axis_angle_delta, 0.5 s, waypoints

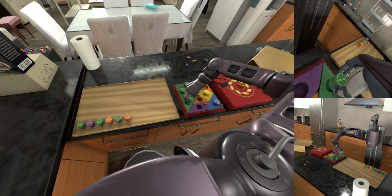R 342 -358 73, -3 -3 -100, -11 99 -3, 26, tips 13 19 104, 20 57 105, 5 58 105, -8 35 48, -18 35 44. Base. Head -19 56. Camera 117 -26 545, 54 -18 -83, -32 -95 0

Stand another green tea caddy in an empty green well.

position: 0.2 0.3 -1.9; rotation: -0.72 0.69 0.00 2.7; gripper: 1.1; thumb: 0.1 1.2 -0.3; index: -0.1 -0.6 -0.2; middle: 0.0 -0.6 -0.2; ring: 0.0 0.0 0.0; little: 0.0 0.0 0.0
base: 0.0 0.0 0.0
